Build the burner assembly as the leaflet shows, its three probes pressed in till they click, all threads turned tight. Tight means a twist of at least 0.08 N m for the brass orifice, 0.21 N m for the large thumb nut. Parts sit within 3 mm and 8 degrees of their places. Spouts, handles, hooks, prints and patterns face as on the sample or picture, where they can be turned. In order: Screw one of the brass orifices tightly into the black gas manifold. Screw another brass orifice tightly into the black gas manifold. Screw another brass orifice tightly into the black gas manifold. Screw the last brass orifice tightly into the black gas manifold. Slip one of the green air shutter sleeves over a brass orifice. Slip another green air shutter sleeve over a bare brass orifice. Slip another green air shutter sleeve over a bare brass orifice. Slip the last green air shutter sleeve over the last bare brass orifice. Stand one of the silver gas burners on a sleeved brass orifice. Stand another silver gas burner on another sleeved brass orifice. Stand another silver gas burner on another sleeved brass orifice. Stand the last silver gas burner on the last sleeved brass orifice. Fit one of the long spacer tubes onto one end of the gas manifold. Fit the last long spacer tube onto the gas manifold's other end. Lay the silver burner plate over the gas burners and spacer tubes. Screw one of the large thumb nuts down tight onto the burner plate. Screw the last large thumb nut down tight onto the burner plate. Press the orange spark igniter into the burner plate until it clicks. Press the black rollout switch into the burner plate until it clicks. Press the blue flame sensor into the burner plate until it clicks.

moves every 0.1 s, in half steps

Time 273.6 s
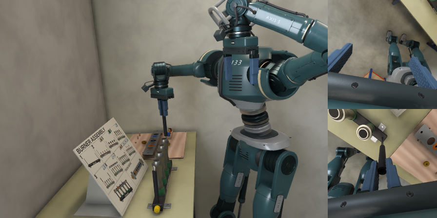C513 R494587588501600499431501573015e493545662 L556536474500600500460500592110e614515443

R500514500
hold
hold
R498504500
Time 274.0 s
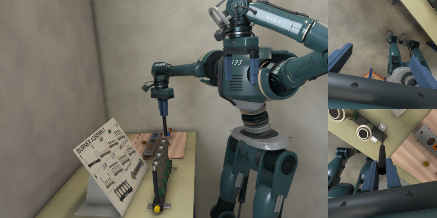C513 R494587588501600499432501573015e493545662 L556536474500600500460500592110e614515443

R500496500
R500494500
R500496498498500502500
R500508498
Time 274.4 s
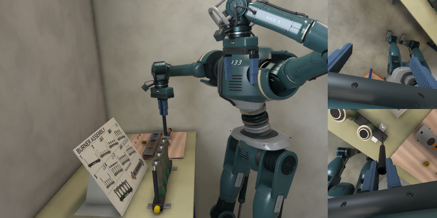C513 R494587588501600498432502573015e493544662 L556536474500600500460500592110e614515443

R500516500
R500512500
hold
hold
R500504500
